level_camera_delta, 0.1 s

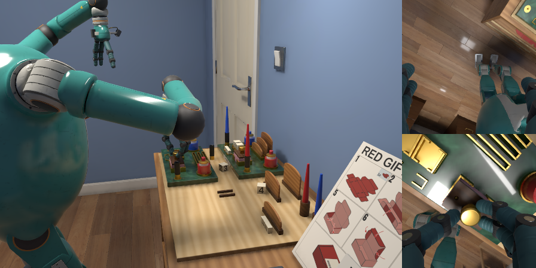R -99 413 1084, 0 100 0, 79 0 -61, 19, tips 0 -19 145, 12 17 146, -12 18 147. L -392 124 1352, 0 100 -1, 62 -1 -78, 126, tips 0 75 145, 12 -74 147, -12 -74 147. Base. Camera 507, -1 31 95, 100 3 0

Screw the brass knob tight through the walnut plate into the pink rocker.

R500500499500445500506t500496500i500503500m500503500 B500500500
